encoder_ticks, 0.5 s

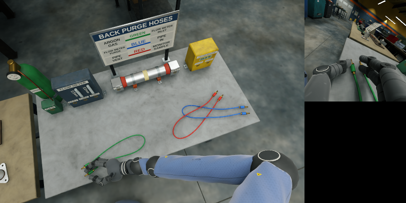R joints 22 68 -80 116 3 14 98, 475 -150 41, 33 88 -34, 89 -16 43, 20, tips 0 -22 177, 15 21 178, -15 21 178. Torso joints 878. Base. Camera 326 -429 992, 35 -17 -92, -45 -89 -1
2303,2819,1133,3373,2078,2206,3164,20,0,-22,177,15,21,178,-15,21,178,878,0,0,2048

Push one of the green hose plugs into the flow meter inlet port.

2385,2794,1122,3308,1916,2325,3117,20,0,-22,177,15,21,178,-15,21,178,878,0,0,2048
